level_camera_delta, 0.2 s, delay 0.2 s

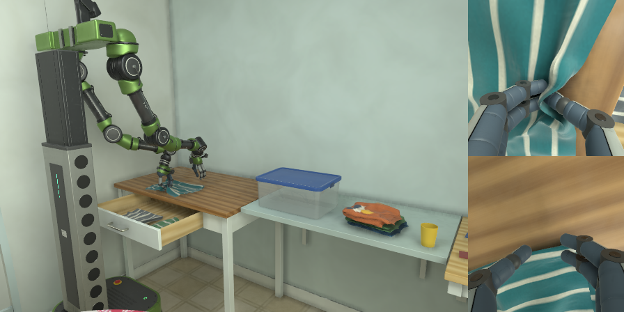R -232 548 2099, 13 98 16, 63 5 -78, 35, tips 0 -27 146, 12 26 147, -12 26 147. L -431 600 2027, 8 99 11, -62 14 -78, 0, tips 0 5 141, 12 -7 144, -12 -7 144. Base. Camera 1400, 0 20 98, 100 2 0

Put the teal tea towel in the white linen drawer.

R500500500500500500501t500500500i500500500m500500500 L501481501509500493500t500484492i500515493m500515493 B500500500
